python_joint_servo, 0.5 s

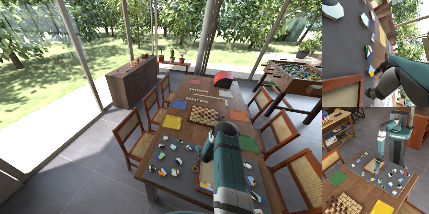R joints 9 67 104 -39 -47, 620 -100 829, 24 -48 -84, 89 45 0, 29, tips 15 17 124, 15 78 125, 6 44 74. Torso joints 778. Base. Camera 26 183 1744, 79 9 -61, 11 -99 0
arm.servo_j([0.152, 1.177, 1.809, -0.674, -0.815])
arm.gripper.move(0.029)
arm.move_thumb(0.015, 0.017, 0.124)
arm.move_index(0.015, 0.078, 0.125)
arm.move_middle(0.006, 0.044, 0.074)
torso.move(0.778)
base.move(0.000, 0.000, 0.000)

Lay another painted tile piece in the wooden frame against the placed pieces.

arm.servo_j([0.093, 1.275, 1.624, -0.683, -0.931])
arm.gripper.move(0.031)
arm.move_thumb(0.015, 0.015, 0.124)
arm.move_index(0.015, 0.079, 0.125)
arm.move_middle(0.006, 0.044, 0.075)
